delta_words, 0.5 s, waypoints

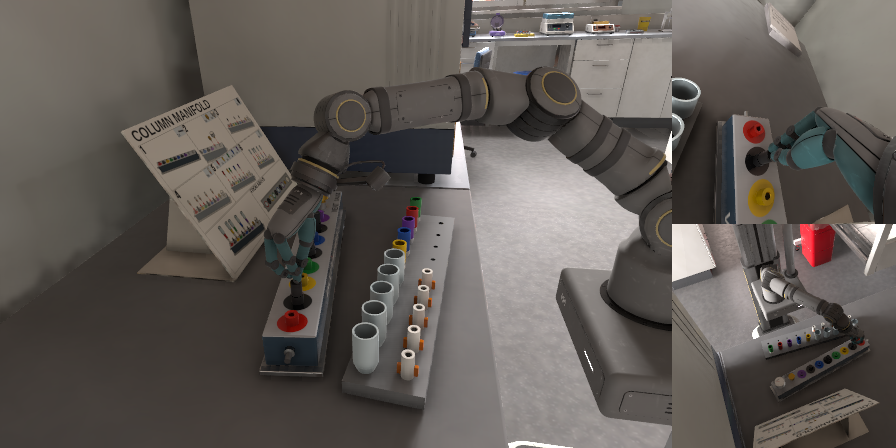R -68 324 513, 0 100 0, -75 0 -66, 0, tips 12 36 104, 20 41 105, 5 43 104. Base. Camera 431, -2 44 90, 100 4 0

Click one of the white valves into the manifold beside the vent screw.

R right 8 up 11 away 3 cw 1t501502499i500500500m500501500 B500500500
